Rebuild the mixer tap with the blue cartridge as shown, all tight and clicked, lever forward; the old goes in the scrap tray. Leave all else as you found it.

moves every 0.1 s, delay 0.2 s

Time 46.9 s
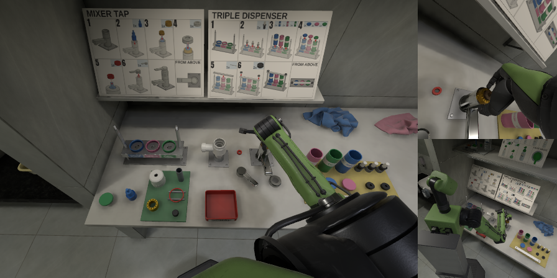C553 R559673373510599495549499587029t515516624i515577625m507543574r490540566e573627285 E475553

R503500496517520515500
R502499497511509509500t500504500i500496500
R501500499504503503500t500503500i500496500
R498500503495496496500t500503500i500496500
R497500504487488489500t500503500i500496500
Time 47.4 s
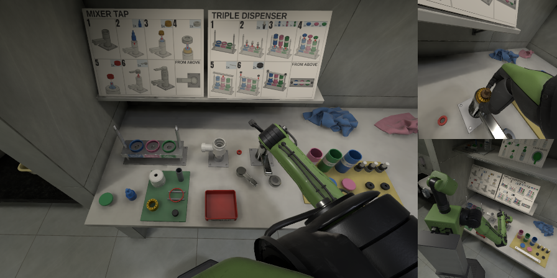C553 R560673372485597521581500558022t515521624i515573625m507543574r490540566e579626280 E475553

R496499504483475482500t501513497i502488497m500500499
R496500503482463478500t502530490i504471490m500500497r500500497
R496500502485455477500t504541482i507459481
R494500500490451476500t502538484i506461482m500500497r500500497
R494501499495449476500t501537486i507462484m500500497r500500497
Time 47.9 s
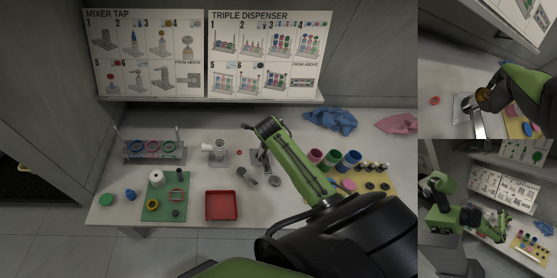C553 R560673372514599494543500590017t518525624i514571625m507543572r490540563e574627285 E475553

R493502498499449476500t498532488i506464486m500500497
R493503496504450476500t497528490i505469488m500500497r500500497
R494503494508450476500t496520494i504476493m500500497r500501497
R497504493513451478500t497514496i500482495m500500497
R498505492516451479500m500500497r500501497
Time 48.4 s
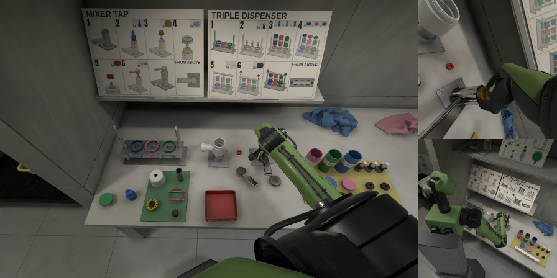C553 R560673372548585520464499593017t516525624i518571626m507543568r490540560e579626277 E475553

R499506492519454483500t498512497i500486496m500500497r500501498
R502505493522457486500t500513497m500501498
R504503493518468491500t501507499i501494499m500501500
R503502495511483496500t502501500i501501501m500500502r500499501
R501501497504494499500t501499500i501501500
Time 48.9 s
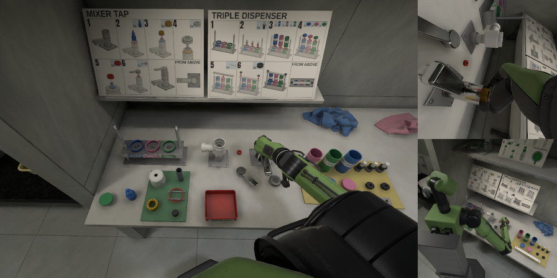C553 R559674372531553579407500537019t514523624i515570625m507544564r490542556e593618266 E475553

Rt501497500i501502500
R500500499500500500500t501496500i501503500
Rt500495500i500505500m500500503r500500503
Ri500505500m500500505r500499505
Ri499504499m500500506r500499506
